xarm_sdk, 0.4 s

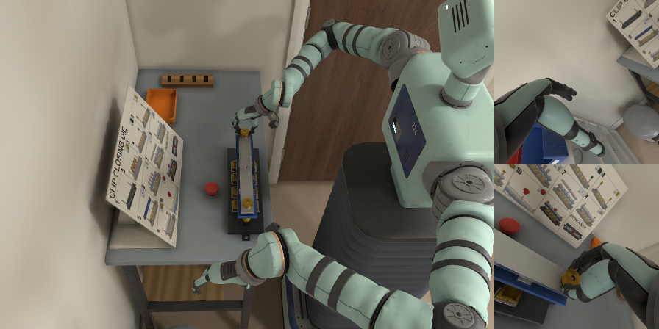R 428 -275 137, 0 1 -100, 97 -25 -1, 21, tips 13 22 104, 20 55 106, 5 56 105. L 498 322 323, 0 0 -100, -100 0 0, 81, tips 13 10 103, 18 -89 104, 3 -90 105. Base. Camera 504 681 1195, -6 -61 -79, -100 3 5
right.set_servo_cartesian([427.6, -275.0, 137.2, -179.5, -0.8, 75.4])
right.set_gripper_position(225)
right.move_thumb(13.2, 21.8, 104.1)
right.move_index(20.3, 55.4, 105.6)
right.move_middle(5.4, 56.2, 105.4)
left.set_servo_cartesian([498.0, 321.9, 323.2, 179.9, 0.0, -89.9])
left.set_gripper_position(850)
left.move_thumb(12.7, 10.3, 103.3)
left.move_index(17.8, -89.0, 104.3)
left.move_middle(3.4, -89.5, 105.2)
base.move(0.0, 0.0, 0.0)

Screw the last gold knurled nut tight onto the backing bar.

right.set_servo_cartesian([426.8, -275.6, 137.1, -179.6, 0.0, 36.3])
right.set_gripper_position(68)
right.move_thumb(14.2, 37.4, 99.4)
right.move_index(18.4, 45.2, 102.4)
right.move_middle(4.8, 47.4, 102.1)
left.set_servo_cartesian([498.3, 321.5, 323.1, 179.9, 0.0, -89.9])
base.move(-0.1, 0.0, 0.0)
